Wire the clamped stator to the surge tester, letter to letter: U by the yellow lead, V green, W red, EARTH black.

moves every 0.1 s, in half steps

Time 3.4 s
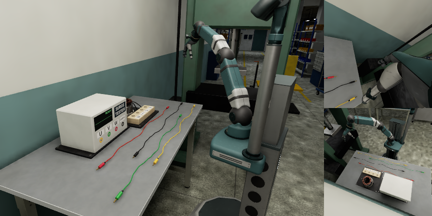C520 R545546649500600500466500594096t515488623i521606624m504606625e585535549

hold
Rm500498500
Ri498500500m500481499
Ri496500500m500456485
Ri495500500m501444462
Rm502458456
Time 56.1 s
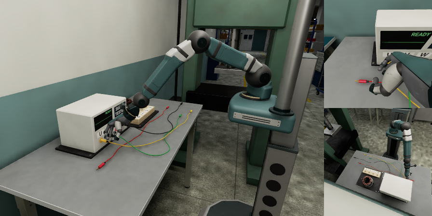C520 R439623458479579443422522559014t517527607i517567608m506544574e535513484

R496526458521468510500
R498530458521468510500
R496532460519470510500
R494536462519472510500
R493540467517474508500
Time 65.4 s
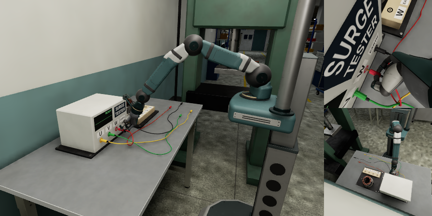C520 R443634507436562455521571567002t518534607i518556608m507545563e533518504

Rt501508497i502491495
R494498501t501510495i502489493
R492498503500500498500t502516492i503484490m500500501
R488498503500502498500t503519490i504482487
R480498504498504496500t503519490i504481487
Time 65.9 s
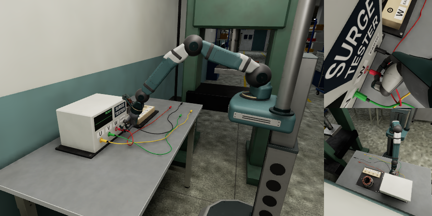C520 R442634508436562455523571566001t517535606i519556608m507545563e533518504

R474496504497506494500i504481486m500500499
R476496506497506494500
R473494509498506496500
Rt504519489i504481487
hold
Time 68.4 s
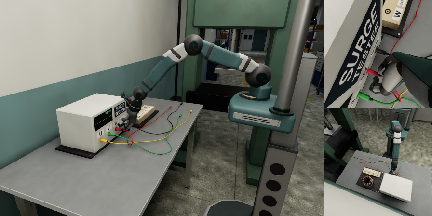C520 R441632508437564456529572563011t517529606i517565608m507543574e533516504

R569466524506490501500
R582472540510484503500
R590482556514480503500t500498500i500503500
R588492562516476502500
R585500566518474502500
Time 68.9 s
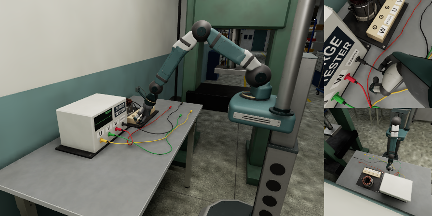C520 R461625517440566454519567572012t517528606i517566608m507543574e543501510

R581506571520474502500
R577506575522474502500t500499500
R572506578522474500500
R566508582524474498500
R558508585524474498500
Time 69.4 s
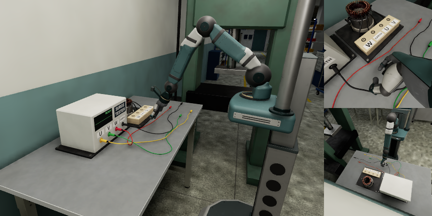C520 R482627538451575455497550586014t517526606i517568608m507543574e550497521

R550508588526474498500
R543506590526474496500
R539506591526474494500
R533506593528474493500
R527506594528474493500
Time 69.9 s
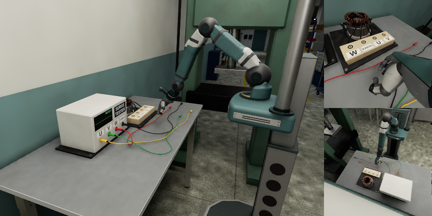C520 R493629560464586464478530593014t517526606i517568608m507543574e555498532

R525506592525474492500
R523504590525474490500
R521502590525474490500
R519502591527474489500
R518502589527474489500
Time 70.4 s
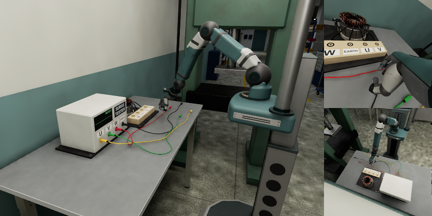C520 R499630584479595478458512590014t517526606i517568608m507543574e558502542

R518502587525474488500
R520502584525474486500
R522502582525474486500
R524502580525474486500
R524502580525476484500
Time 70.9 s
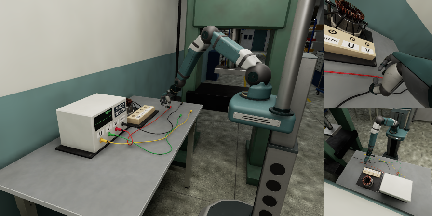C520 R504631606494600496439499579014t517526606i517568608m507543574e562507550

R525502578525476484500
R527502578525476484500
R529502576524474482500
R529504576524474482500
R531506573524476482500
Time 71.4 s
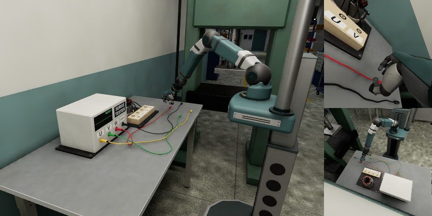C520 R510632624507599516424495565014t517526606i517568608m507543574e565513557

R529510570524476482500
R528512566522478480500
R526516558518480482500
R521518548517484484500
R513524535513486489500
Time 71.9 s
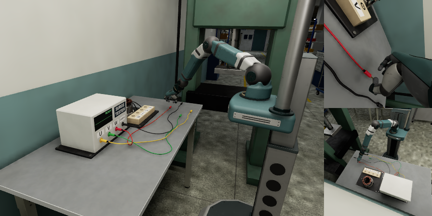C520 R517635641518592536413498548014t517526606i517568608m507543574e567521563

R506526522509490491500
R503522510506494495500
R500512504
hold
hold
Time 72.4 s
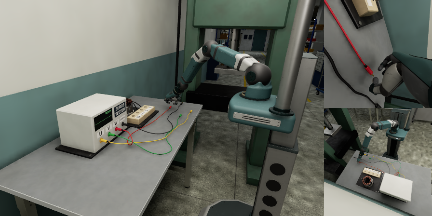C520 R518639646520588543410500543014t517526606i517568608m507543574e567525565

hold
hold
hold
R500498502
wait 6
R496506496
R491512493500498500500
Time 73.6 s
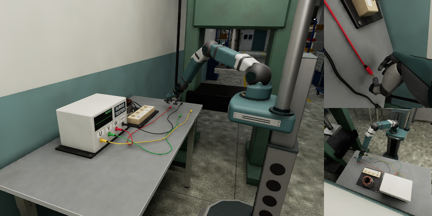C520 R518640645520588543409500543014t517526606i517568608m507543574e567526565

R487520491
R487526493500498500500
R489528495500498500500
R494526497t500505500i500495500
R496522496
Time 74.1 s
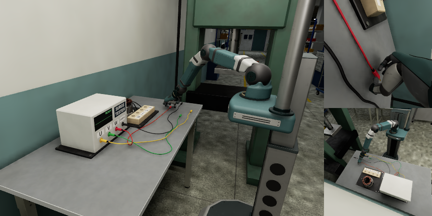C520 R516646644519588543409500541013t517527606i517567608m507543574e565531565

R498514498i500495500
Ri501495500
Rt500501500i501495500
Rt500501500i501495500
Rt500503500i500495500
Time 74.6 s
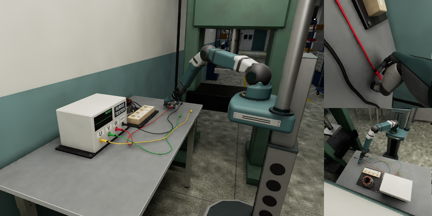C520 R515647644519588543409500541004t517532607i519559608m507543574e565532565

Rt500504500i500495500
Rt500499500i500499500
Rt501503498i501497498m500500499
Rt501507495i501493495m500500497
Rt501510494i502491494
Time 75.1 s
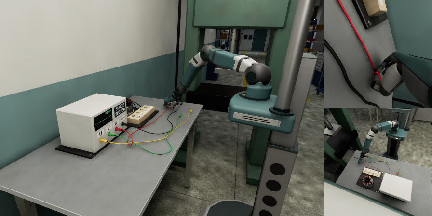C520 R515647644519588543409500541002t518534606i518557607m507543572e565532565

Rt501509496i502491495m500500497
R500496500t500510496i502489495m500500497
R500484500m500500497
R498464500t500508496i501491495m500500497
R496444496500502502500t500505497i501494496m500500497
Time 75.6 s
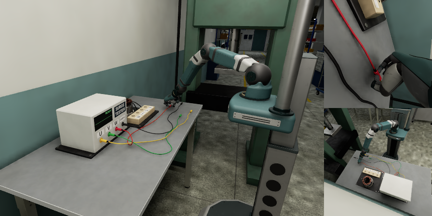C520 R515642644519588543409500541001t518534606i518557608m507544567e565529565

R487436487497506508500t500504498i501495497m500500497
R473440472494512517500m500500497
R462450461490518525500m500500497
R458462456489520529500m500501498
R453474452487520529500
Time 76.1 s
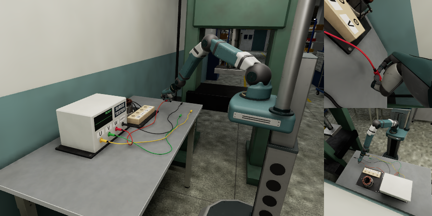C520 R507630635507594535416487553002t518534606i518557608m507544563e564517559

R453480450487518529500
R453482450487518529500
R453484452485518532500t500505498i501493496
R453484452485518532500t500503499i501495497
R455486450485516530500t500504498i501494496
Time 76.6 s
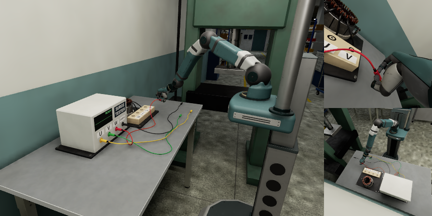C520 R495626622486596523431474568002t518534606i518557608m507545563e561513554

R453484450483516530500i501495497
R453484452483516530500
R453486450481514532500
R455488450481514530500
R453488450481514530500
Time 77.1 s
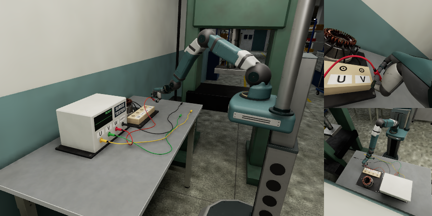C520 R482622609463592511449470581002t518534606i518557608m507545563e557511548

R455486452481512530500
R455486452479512530500
R455486452477512530500i501494497
R453488452477510530500
R453490452477510528500
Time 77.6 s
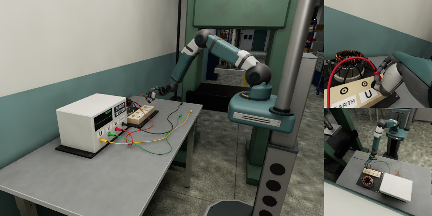C520 R470618597440580499465475591002t518534606i518557608m507545563e552511543

R455490452477510528500
R455490452477508528500
R455492452475508529500
R453492452475508529500
R455498454474506527500
